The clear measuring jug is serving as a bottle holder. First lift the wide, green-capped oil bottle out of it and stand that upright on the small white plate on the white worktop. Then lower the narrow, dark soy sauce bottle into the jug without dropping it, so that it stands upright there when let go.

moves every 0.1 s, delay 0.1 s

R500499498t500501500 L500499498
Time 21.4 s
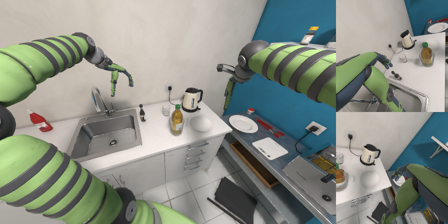C538 R573575370500600500544500590118t515472641i523610644m506610644e579530252 L437573394500600500456500410118t515527641i523390644m506390644e424531279

R498499500501500500500t500506502i500494500m500494500
R494499503501499500500t500511502i500488500m500488500
R485499509503498499500t500511504i500488500m500488500
R475499517505496498500t500507502i500489500m500489500
R464499525507495498500t500503499i500495500m500495500
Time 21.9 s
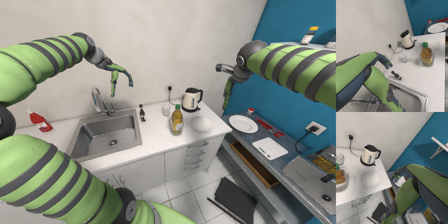C538 R571575371500600501544499590103t515482644i523600644m506600644e578530253 L437573394500600500456500410118t515527641i523390644m506390644e424531279

R455499531508494497500t500502499i500496500m500496500
R449500536508493497500t500499499
R446499538508493497500t500500502i500499500
R446500539509493497500t500503499
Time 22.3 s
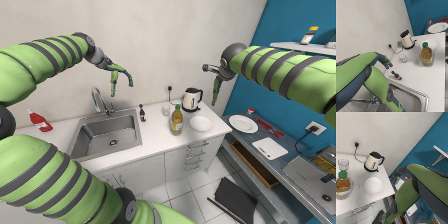C538 R559575380503600508538491592094t515485644i523594644m506594644e573531259 L437573394500600500456500410118t515527641i523390644m506390644e424531279

R446500539509493498500t500505502i500498500m500499500
R445502539509493498500t500509502i500495500m500497500 L501498498
R446506538509493497500t500502499i500501500m500499500
R446515538509493497500t500499497i500502500m500501500
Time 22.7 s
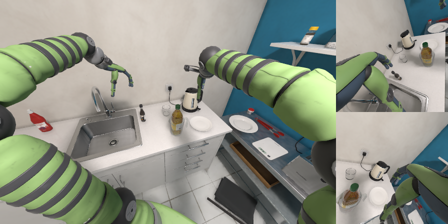C538 R543575393505598517531482593088t515489646i523591644m506593644e563535268 L437573394500600500456500410118t515527641i523390644m506390644e424531279

R447526538509493497500
R452539535508494498500 L501499498
R458550530508494498500
R469555521506495498500
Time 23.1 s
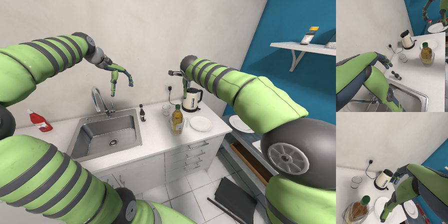C538 R526582406506596526523473594090t515488643i523593644m506594644e553541278 L437573394500600500456500410118t515527641i523390644m506390644e424531279

R480555513
R490546506503498500500
R496535502
R498521499
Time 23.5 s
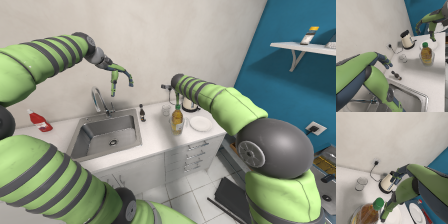C538 R518599413507595531519468593090t515488643i523593644m506594644e547545282 L437573394500600500456500410118t515527641i523390644m506390644e424531279

R500511498
hold
hold
hold
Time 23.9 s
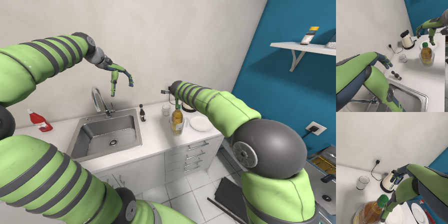C538 R517604413506595532519467593090t515488643i523593644m506594644e545546282 L437573394500600500456500410118t515527641i523390644m506390644e424531279

hold
hold
hold
R501498498
R501497497
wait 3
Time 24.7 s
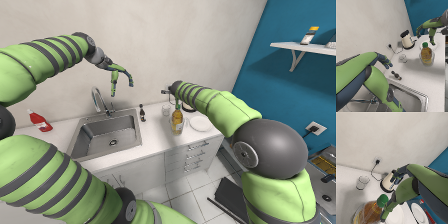C538 R518604413506595532519467593090t515488643i523593644m506594644e545546282 L437573394500600500456500410118t515527641i523390644m506390644e424531279

hold
R501509501t500506501i500494500m500494500
R502520503500500499500t500511502i500489500m500489500
R502534504t500511502i500488500m500488500
R502541504t500511502i500488500m500488500
